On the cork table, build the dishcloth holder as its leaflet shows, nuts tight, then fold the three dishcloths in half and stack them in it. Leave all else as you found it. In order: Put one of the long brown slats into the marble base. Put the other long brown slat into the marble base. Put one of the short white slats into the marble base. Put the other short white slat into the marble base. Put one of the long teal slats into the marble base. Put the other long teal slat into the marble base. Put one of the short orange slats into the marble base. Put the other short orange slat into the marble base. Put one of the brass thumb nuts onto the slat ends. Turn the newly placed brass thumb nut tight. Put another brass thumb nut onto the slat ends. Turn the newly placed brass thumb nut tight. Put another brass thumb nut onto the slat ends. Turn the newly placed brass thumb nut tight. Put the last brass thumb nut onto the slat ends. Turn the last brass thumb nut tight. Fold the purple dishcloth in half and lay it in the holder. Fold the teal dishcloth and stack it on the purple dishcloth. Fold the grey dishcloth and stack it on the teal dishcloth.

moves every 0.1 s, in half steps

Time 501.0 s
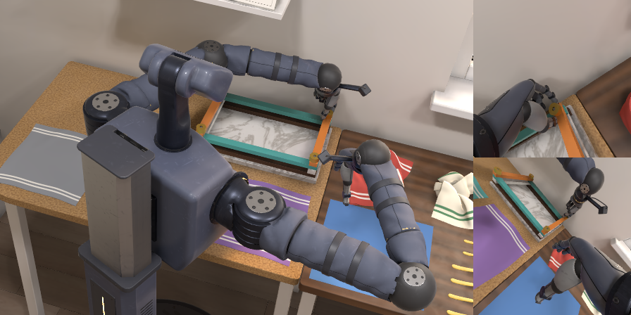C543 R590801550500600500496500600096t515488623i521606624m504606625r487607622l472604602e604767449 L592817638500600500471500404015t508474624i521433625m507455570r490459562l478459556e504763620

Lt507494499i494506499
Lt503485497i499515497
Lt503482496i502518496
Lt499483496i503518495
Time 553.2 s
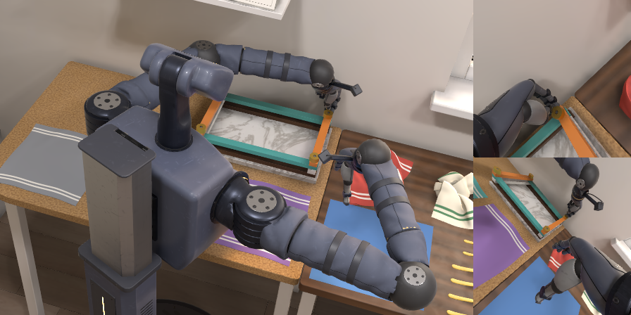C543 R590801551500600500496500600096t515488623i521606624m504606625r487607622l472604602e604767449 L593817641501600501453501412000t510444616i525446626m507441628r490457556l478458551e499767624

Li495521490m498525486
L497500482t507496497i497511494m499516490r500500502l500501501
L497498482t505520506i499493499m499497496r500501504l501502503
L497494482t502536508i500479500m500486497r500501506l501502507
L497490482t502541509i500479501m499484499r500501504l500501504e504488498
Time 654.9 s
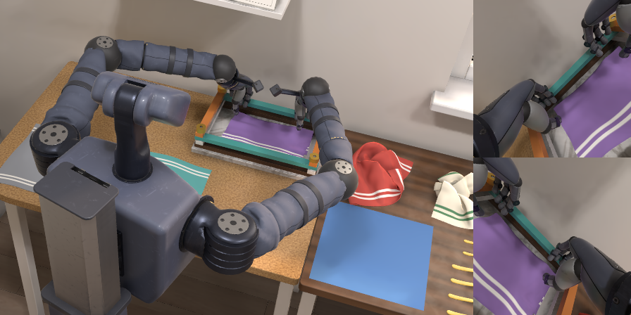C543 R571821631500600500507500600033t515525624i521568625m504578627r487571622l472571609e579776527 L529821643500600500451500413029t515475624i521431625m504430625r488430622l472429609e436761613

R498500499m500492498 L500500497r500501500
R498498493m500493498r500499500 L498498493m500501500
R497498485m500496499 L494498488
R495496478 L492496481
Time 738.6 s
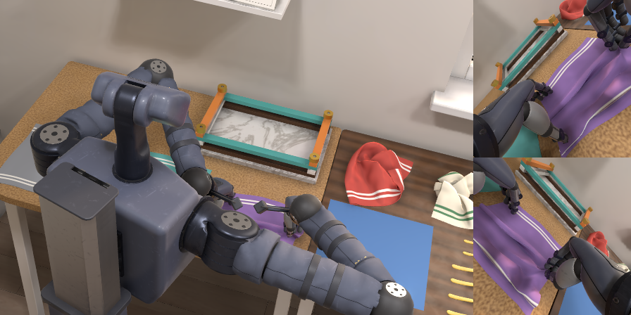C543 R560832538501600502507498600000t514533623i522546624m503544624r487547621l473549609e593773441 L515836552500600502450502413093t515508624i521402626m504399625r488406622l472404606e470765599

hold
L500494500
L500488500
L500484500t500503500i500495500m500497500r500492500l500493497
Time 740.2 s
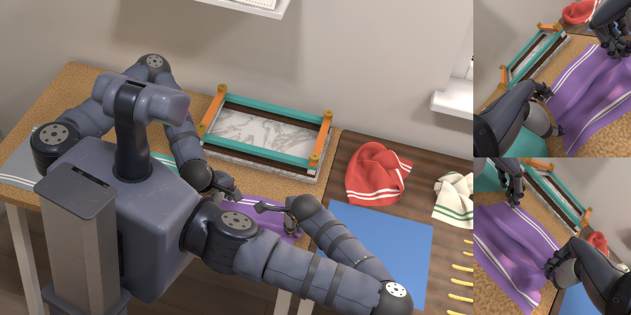C543 R560832538501600502507498600000t514533623i522546624m503544624r487547621l473549609e593773441 L515830553501600501450502413069t515494625i521412626m504409626r488408622l473414610e468762600

L503496510499500502500t500487500i500510500m500512500r500511500l500511500
L503496510t500488500i500510500m500512500r500511500l500509499
L503496510497500500500t500490500i500511500m500512500r500512500l500510500
L503496510t500491500i500512500m500512500r500512500l500511500
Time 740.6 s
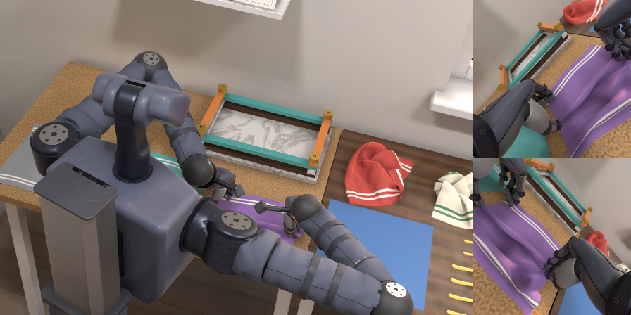C543 R560832538501600502507498600000t514533623i522546624m503544624r487547621l473549609e593773441 L516829555500600500450500413041t515480625i521425626m504424626r488423622l473427609e466762601

L503496510t500491500i500513500m500513500r500512500l500510500
L503496510497500500500t500490500i500507500m500512500r500512500l500505500
L503496510t500496500i500506500m500506500r500506500l500503500
L501496511t500495500m500504500r500505500
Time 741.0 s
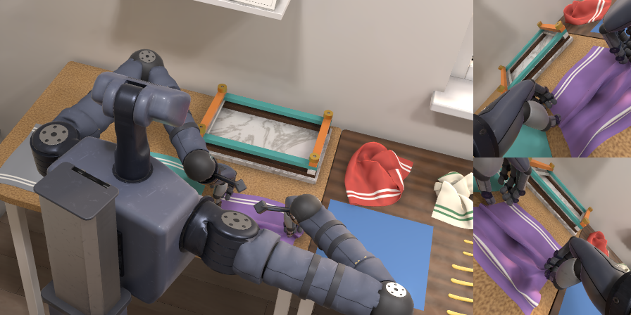C543 R560832538501600502507498600000t514533623i522546624m503544624r487547621l473549609e593773441 L517828557500600498450499413020t515471625i521436626m504436626r488435622l473435609e464761603

L501498511t500497499i500505499m500502499
L504500511497500500500t501490497i500507498m500504499
L504500511t500499500i500500499m500500499
L503500510i500498500m500499500
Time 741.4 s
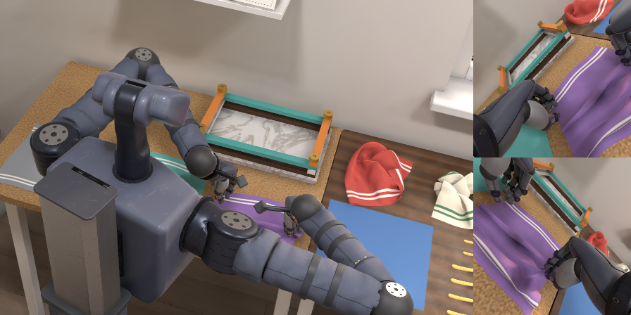C543 R560832538501600502507498600000t514533623i522546624m503544624r487547621l473549609e593773441 L517828559500600497450497413011t516466624i521440624m504439625r488437622l473435609e461761604

L503502510
L503502510499500502500e493494502
L503502510
L504500511
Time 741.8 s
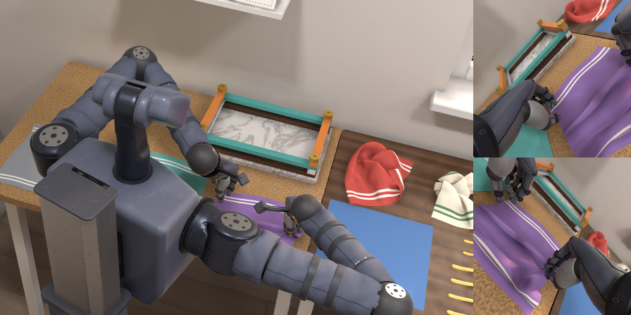C543 R560832538501600502507498600000t514533623i522546624m503544624r487547621l473549609e593773441 L518828562499600496450496413016t515469625i521438625m504438625r488437622l473435609e460761605

L503500512
L501502511498500499500
L503502510
L504502511
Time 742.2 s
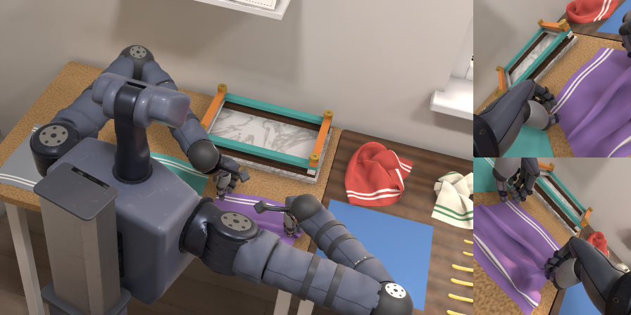C543 R560832538501600502507498600000t514533623i522546624m503544624r487547621l473549609e593773441 L519828564499600496450496413016t515469625i521438625m504438625r488437622l473435609e458761606

L503502510499500502500
L503504510
L502504507
L502506507
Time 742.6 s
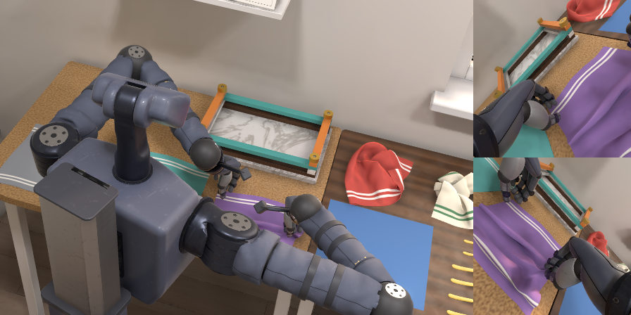C543 R560832538501600502507498600000t514533623i522546624m503544624r487547621l473549609e593773441 L519829566499600495450495413016t515469625i521438625m504438625r488437622l473435609e457761606

L502508504
L500508503
L500508503
L500508503
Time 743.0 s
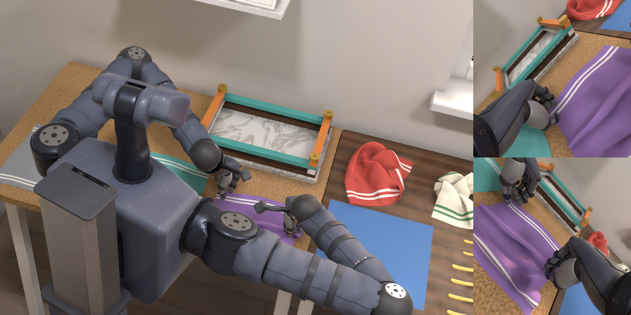C543 R560832538501600502507498600000t514533623i522546624m503544624r487547621l473549609e593773441 L519831567499600495450495413016t515469625i521438625m504438625r488437622l473435609e456762607

L502506501
L500504500
hold
hold
hold
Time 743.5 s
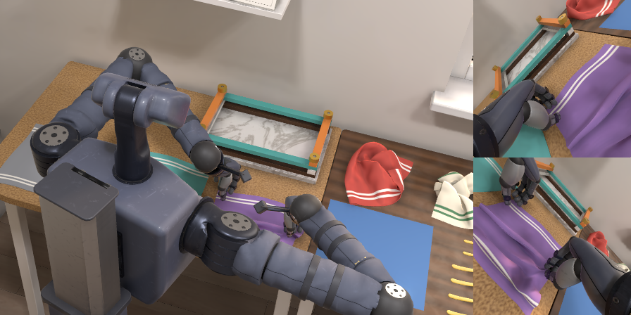C543 R560832538501600502507498600000t514533623i522546624m503544624r487547621l473549609e593773441 L520832567499600495450495413016t515469625i521438625m504438625r488437622l473435609e456763607

L500504500
L500508500
L500510500
L500510500
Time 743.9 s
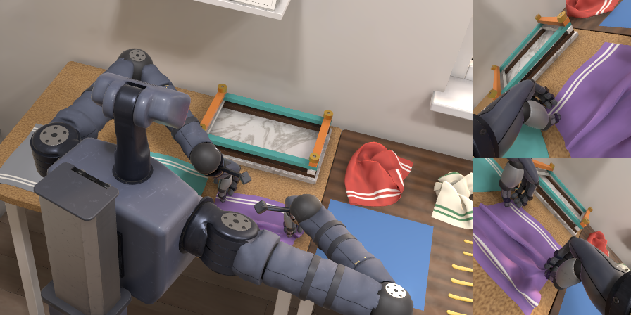C543 R560832538501600502507498600000t514533623i522546624m503544624r487547621l473549609e593773441 L520834567499600495450495413016t515469625i521438625m504438625r488437622l473435609e457764607

hold
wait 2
L500500500
L500504500
L500506500
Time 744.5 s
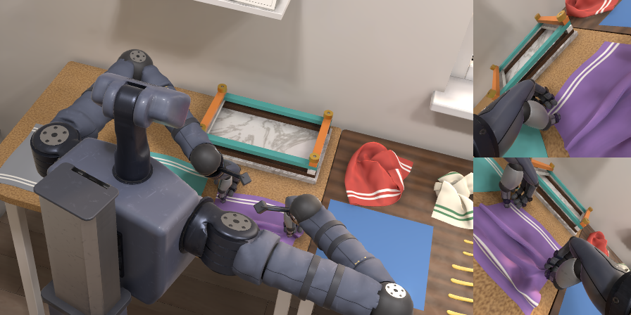C543 R560832538501600502507498600000t514533623i522546624m503544624r487547621l473549609e593773441 L520835567499600495450495413016t515469625i521438625m504438625r488437622l473435609e457765607

L500506500
L498506499
L498506499
L499506502
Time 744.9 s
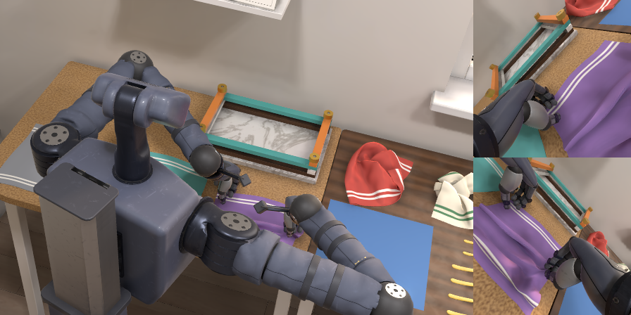C543 R559832538501600502507498600000t514533623i522546624m503544624r487547621l473549609e593773441 L520835567499600495450496413016t515469625i521438625m504438625r488437622l473435609e457765607

L501506506i500500501
L501506508
L501506508i500498501m499499501
L501506508
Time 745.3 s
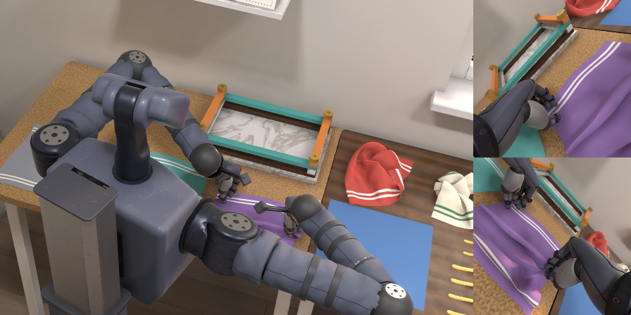C543 R560832538501600502507498600000t514533623i522546624m503544624r487547621l473549609e593773441 L520835568499600495450496414013t515469625i521442625m504439624r488437622l473435609e456766607

L501506511i500495502m499498502
L500506513i500493502m500497502
L502506514i501492502m500496502
L502506514t499498499i501491502m500495502
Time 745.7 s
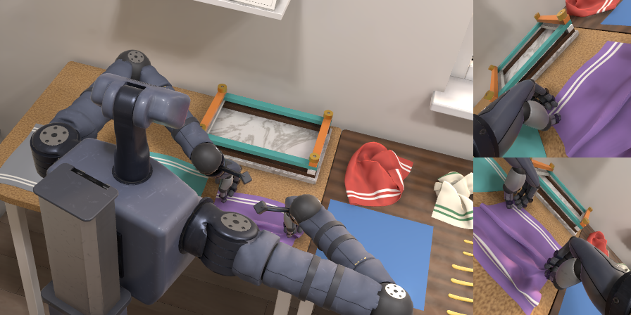C543 R559832538501600502507497600000t514533623i522546624m503544624r487547621l473549609e593773441 L520836569499600495450495414013t515470625i521442624m504441624r488437622l473435609e455766607

L502504514i501490502m500494502
L503504515t499498499i500490502m500494503
L504506514i500490502m500494503
L503506512t500501500m500494502
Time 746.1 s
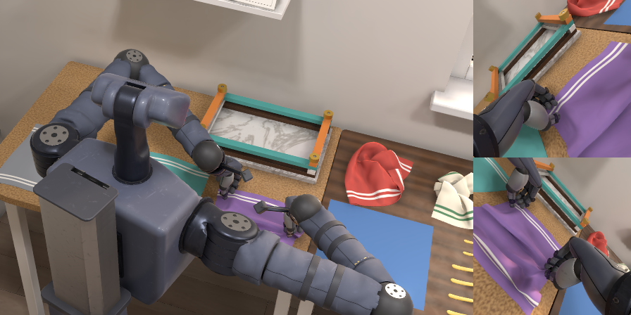C543 R559832538501600502507498600000t514533623i522546624m503544624r487547621l473549609e593773441 L521835571499600495450495414013t515468624i521439625m504440625r488437622l473435609e454765608

L503506512i500491502
L502506514i500491502m500493503
L502506514m500493503
L502506514
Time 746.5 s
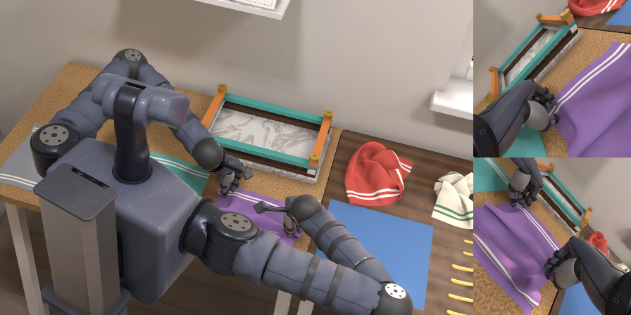C543 R559832538501600502507497600000t514533623i522546624m503544624r487547621l473549609e593773441 L521835572499600495450495414015t515469624i521438625m504439625r488437622l473435609e453765608

L504506514m499493502
L504506514
L502506514m499493502
L502506514
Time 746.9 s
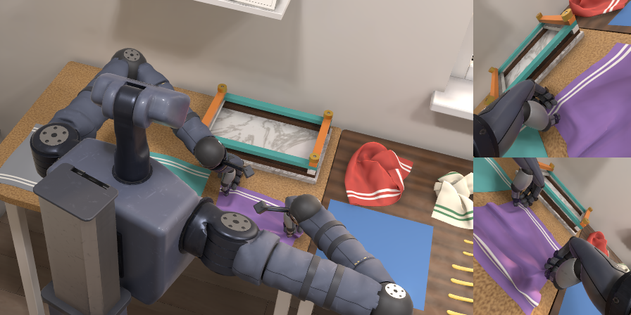C543 R559832538501600502507497600000t514533623i522546624m503544624r487547621l473549609e593773441 L522835574499600495450495414017t515469624i521437625m504437625r488437622l473435609e453765609

L502506514
L503506512
L503506512
L502506514
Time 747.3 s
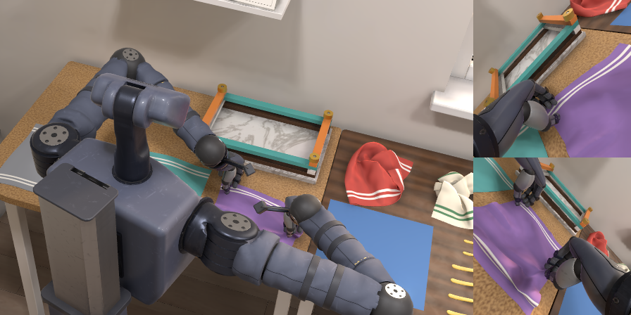C543 R559832538501600502507497600000t514533623i522546624m503544624r487547621l473549609e593773441 L522835576499600495450495414017t515469624i521437625m504437625r488437622l473435609e452765609

L503506515m500495502
L503506515i501493501
L502504514
L501504511
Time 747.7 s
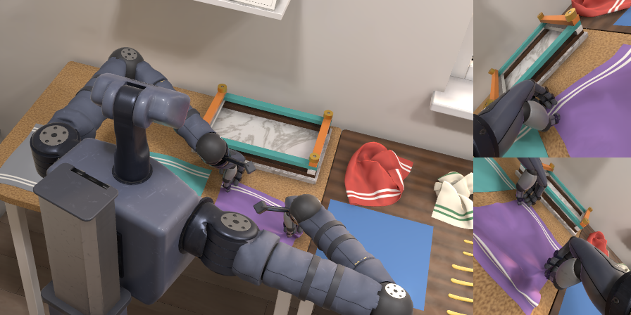C543 R559832538501600502507497600000t514533623i522546624m503544624r487547621l473549609e593773441 L523835578499600495450495414018t515469624i521436625m504437625r488437622l473435609e451765609

Li500495501m500496502
hold
Li500497502
Li500498501
L500498503i500498501m500497501
L500496503
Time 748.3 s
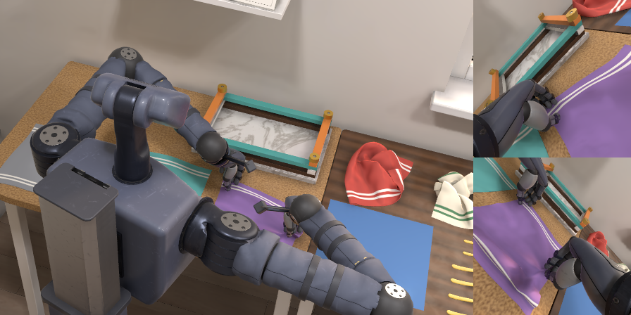C543 R559832538501600502507498600000t514533623i522546624m503544624r487547621l473549609e593773441 L523835578499600495450495413019t515469624i521434626m504435626r488437622l473435609e451765609

L500492500i499500500
L500484497i500503499m500502499
L498484496i500504499m500503499
L498492499m500503499
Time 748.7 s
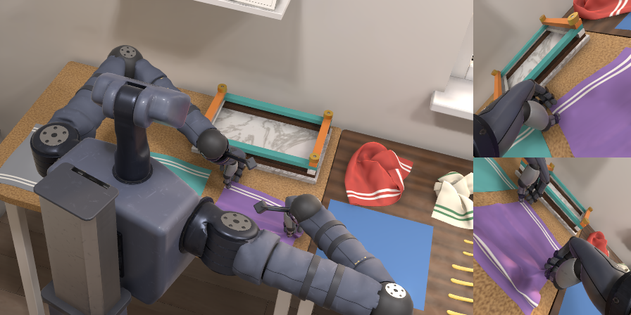C543 R560832538501600502507498600000t514533623i522546624m503544624r487547621l473549609e593773441 L523832578499600495450495413018t515469624i521436626m504436626r488437622l473435609e451764609

hold
hold
L498498496t500509501i500492500m500492500r500491500l500491500
L497496490t500516501i500484500m500485500r500490500l499484500
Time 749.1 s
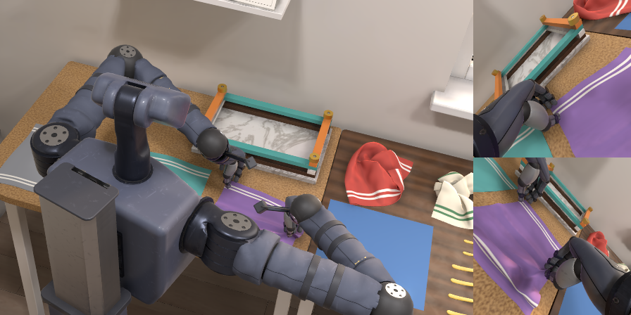C543 R560832538501600502507498600000t514533623i522546624m503544624r487547621l473549609e593773441 L523832578499600495450495413019t515470624i521436626m504436626r488436622l472434609e451763609

L496492486r500489500l500487500
L494490482501500498500r500490500l500491500
L493490477503500500500
L493490474503500500500
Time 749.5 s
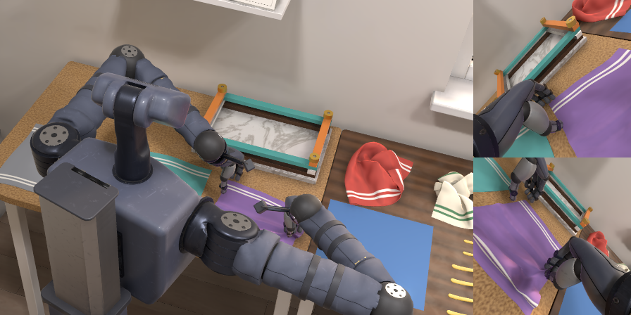C543 R559832538501600502507498600000t514533623i522546624m503544624r487547621l473549609e593773441 L522830574499600496450496413048t514485625i521421626m504422626r488422622l472419610e452763609

L492492471503500500500
L491498470503500500500
L490500471e522496489
L490502471503500500500e522496489
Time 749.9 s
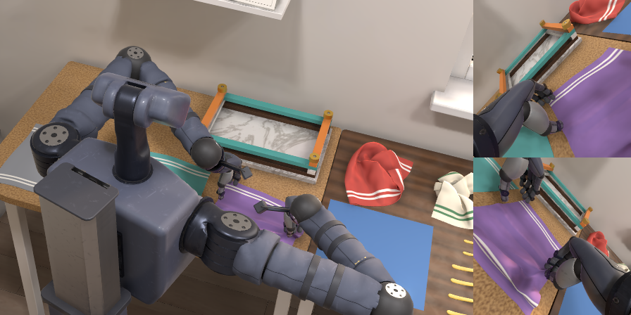C543 R560832538501600502507498600000t514533623i522546624m503544624r487547621l473549609e593773441 L520829568500600498450498413048t514485625i521421626m504422626r488421622l472419610e456762607

L491502470e520500491
L491502470e523502487
L491500470503500500500
L490502471
